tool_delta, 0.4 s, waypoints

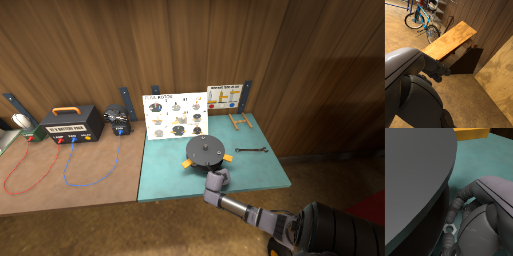R 140 855 472, -26 89 39, 92 11 37, 5, tips 15 31 108, 22 58 110, 5 44 69, -11 40 61, -27 38 55. L -563 331 -273, -82 57 3, 3 0 100, 96, tips 15 12 123, 26 -105 124, 5 -106 125, -16 -106 122, -40 -102 103. Base. Head -58 45. Camera 853, 0 71 71, 100 0 0

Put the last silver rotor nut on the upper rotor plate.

R493501474500500500495t501508498i499492496m500500497r500501496l500501497 L500500500t500500500i500500500m500500500 B500500500
